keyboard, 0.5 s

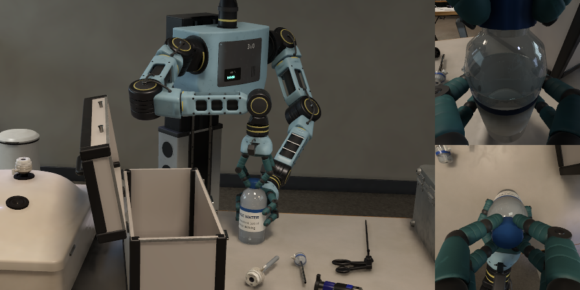R 125 650 1873, 0 100 -1, -97 0 22, 11, tips 20 -13 129, 19 15 130, -19 18 130, -19 -18 130. L 122 745 1870, -38 27 -88, -92 0 40, 61, tips 18 37 131, 19 -41 131, -19 -42 131, -19 39 131. Camera 824, 1 28 96, 100 -4 0

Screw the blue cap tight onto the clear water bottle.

R> e48 x11 middle 0 0 -1 ring 0 -1 0 L> x15
